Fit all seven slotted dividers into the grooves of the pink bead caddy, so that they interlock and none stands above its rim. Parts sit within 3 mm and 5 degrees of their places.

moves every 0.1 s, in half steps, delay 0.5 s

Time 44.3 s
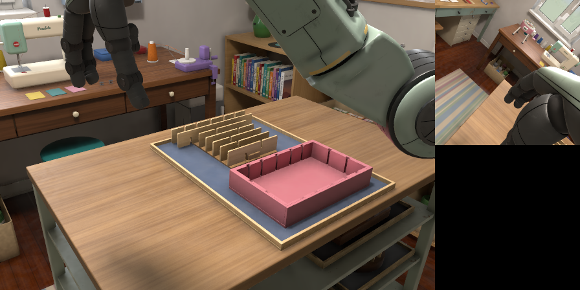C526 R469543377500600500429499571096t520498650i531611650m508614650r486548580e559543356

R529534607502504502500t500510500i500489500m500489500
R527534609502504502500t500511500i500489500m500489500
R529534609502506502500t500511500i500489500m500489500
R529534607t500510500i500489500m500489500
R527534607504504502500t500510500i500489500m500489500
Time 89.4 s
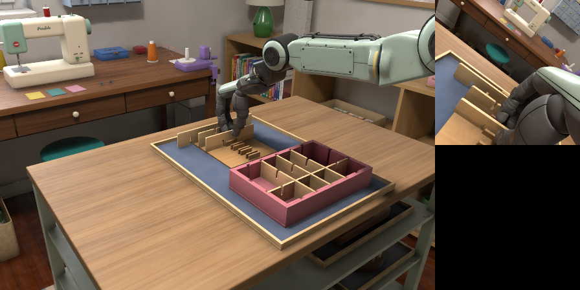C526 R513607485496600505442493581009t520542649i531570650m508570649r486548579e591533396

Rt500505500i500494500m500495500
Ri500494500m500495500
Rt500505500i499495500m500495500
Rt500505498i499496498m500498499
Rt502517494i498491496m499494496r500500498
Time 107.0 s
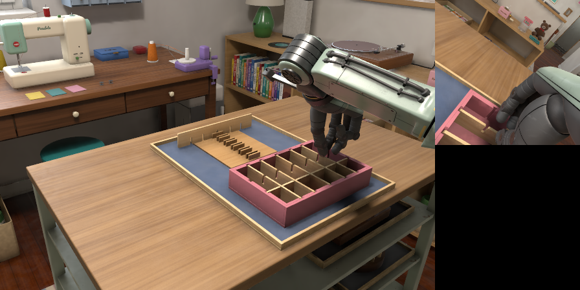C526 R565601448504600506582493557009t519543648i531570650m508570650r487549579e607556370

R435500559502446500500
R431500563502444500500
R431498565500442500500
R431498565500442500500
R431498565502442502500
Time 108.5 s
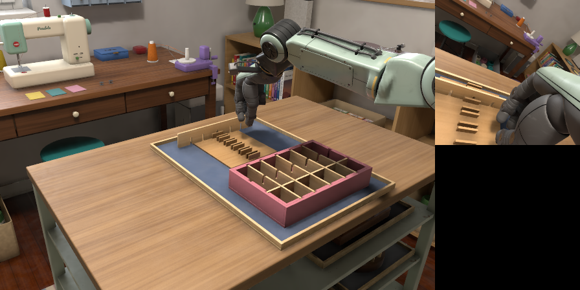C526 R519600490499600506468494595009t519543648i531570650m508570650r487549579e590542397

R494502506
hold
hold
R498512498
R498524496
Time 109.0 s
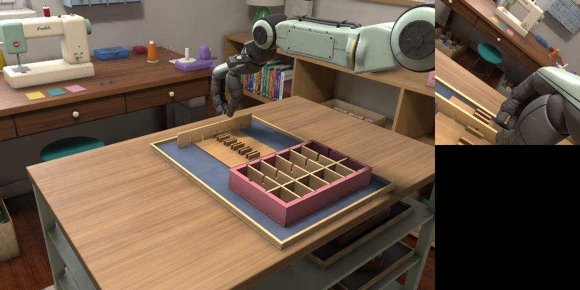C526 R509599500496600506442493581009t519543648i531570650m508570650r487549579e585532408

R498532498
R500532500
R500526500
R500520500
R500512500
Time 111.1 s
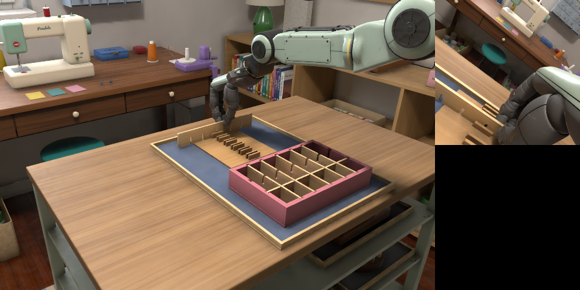C526 R508607500496600505442493581000t519547648i531564650m509565649r487549576e584530410

R500478500
R502460498i495486494r500501497
R502440496
R511442483
R528468463r500501499
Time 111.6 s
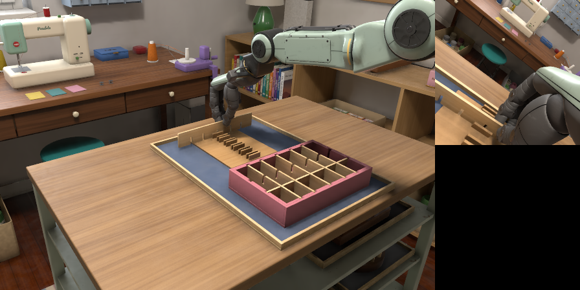C526 R508606500496600506442493581000t520547648i532564650m508564649r487550571e584531410

R540486446
R547492436
R553498426
R560502415
R566504409
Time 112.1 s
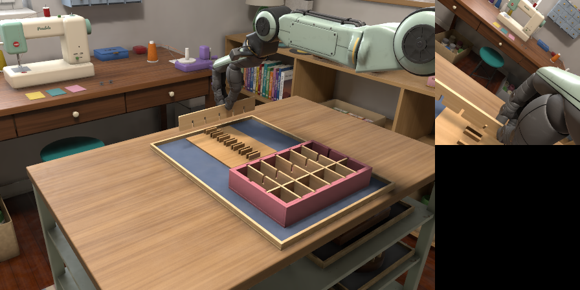C526 R511594496496600506442493581000t519547648i530564650m508564649r486551568e589538403

R570504405
R572504403
R572504405
R568504409
R560504417
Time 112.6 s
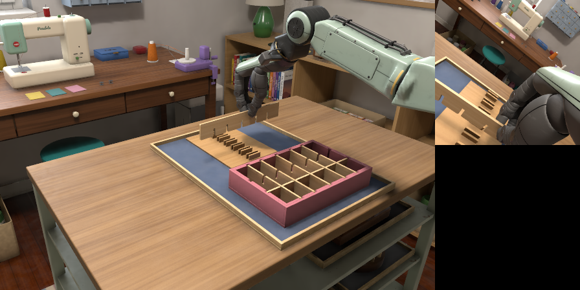C526 R527592475495600506442492581000t519547648i530564650m508564649r486551568e604553383

R547508436
R532514457
R517520477
R506520494
R500512500
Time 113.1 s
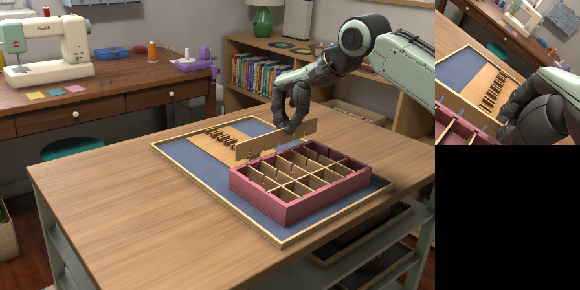C526 R545592449495600506442492581000t519547648i530564650m508564649r486551568e623560360

hold
hold
R498506500500500502500
R496510502498500504500
R498512502
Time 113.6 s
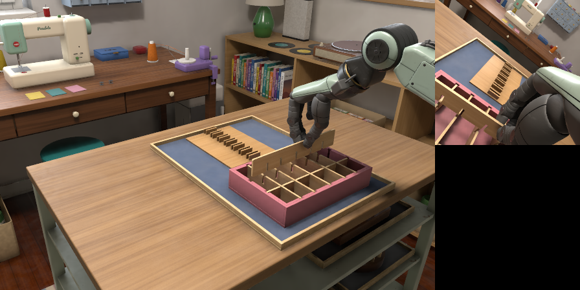C526 R550595443496600506441493581000t519547648i530564650m508564649r486551568e628560354

R500512500500500502500
R500512498
R500510500
R500508500
hold
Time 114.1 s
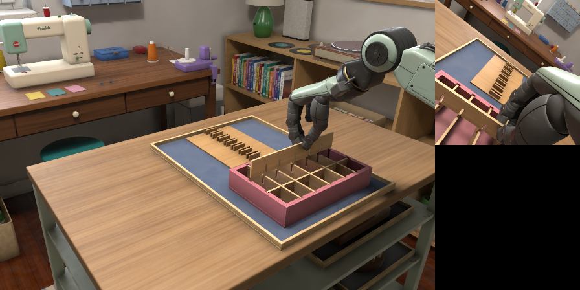C526 R549596444494600505442493581000t519547648i530564650m508564649r486551568e628560354

hold
Rt503528488m499488494
R500504500
R500512500
R500524500
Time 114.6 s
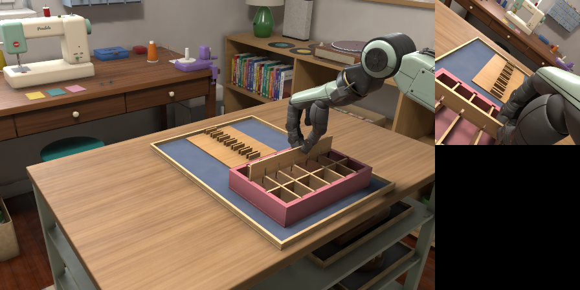C526 R549598443494600505442492581000t519547648i530564650m508564649r486551568e628560354

R500534500
R502538500
R500536500
R500536498
R500528500
R500522500
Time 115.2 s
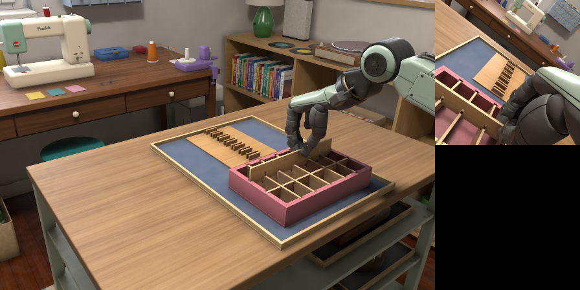C526 R549602443494600505442492581000t519547648i530564650m508564649r486551568e628560353

hold
hold
R500514500
hold
Rt502521492i498489495m499491496
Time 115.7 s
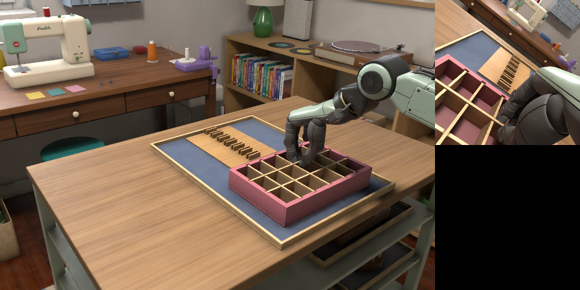C526 R549608444493600505442492581000t519547648i530564650m508564649r486551568e629560353

R500512500t501507498i499496499m500497499
R500510500t500499500i500501500m501500500
R502508500m500501500
R502504500i500501500
R500498500t500500499m499501500
R500490500t500498500i500503500m500503500
R500478500t500493500i500510500m500508499r500499503
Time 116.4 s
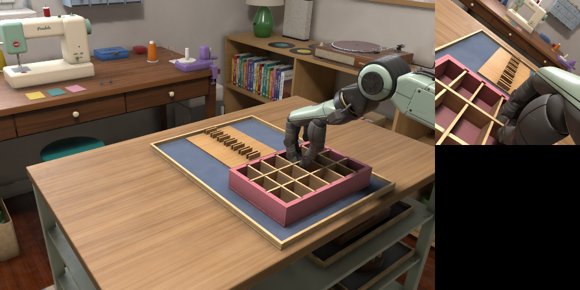C526 R549608444493600505442492581000t519547648i530565650m508565649r486551568e629560353

R500464500t501489501i500512500m500512500r500498507
R508440502t501488501i500512500m500512501r500497508
R520422505t501489501i501509500m500510501r500499507
R552432510t500494500r500499505
R583454514r500500503
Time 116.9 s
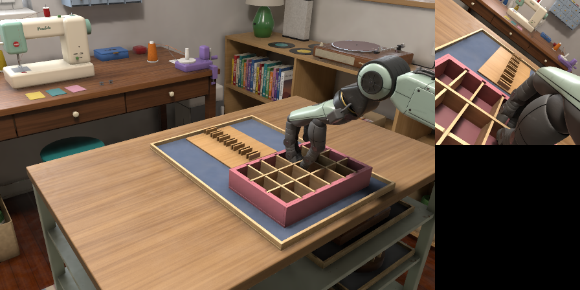C526 R549607443494600505442492581005t519544648i530568650m508568649r486551568e629560353

R603474517
R609484519500500498500r500500501
R599490518
R583492516
R559496511
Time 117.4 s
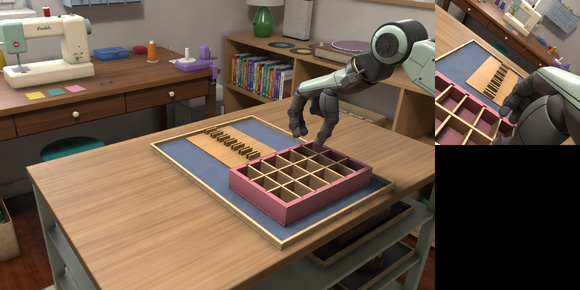C526 R557590445493600505442492581035t520529649i531583650m508584650r487548578e630560351

R534500506
R516502501
hold
R500502500
hold
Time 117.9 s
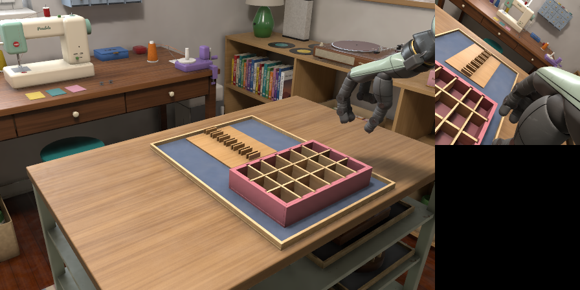C526 R583585450493600506441492581036t519529648i531584650m508584650r487548580e630560347

hold
hold
hold
hold
hold
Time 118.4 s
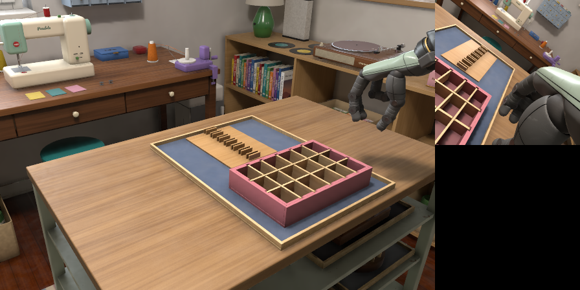C526 R586585450494600505441492581036t519529648i531584650m508584650r487548580e630560347

hold
hold
hold
hold
hold
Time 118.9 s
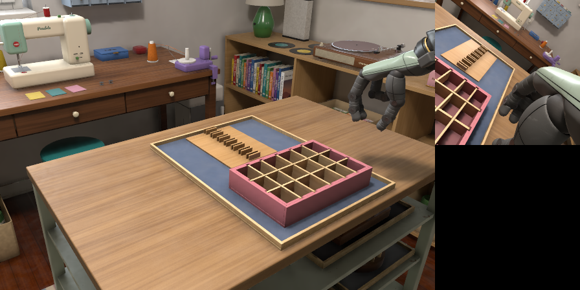C526 R586585450494600505441492581036t519529648i531584650m508584650r487548580e630560347

done
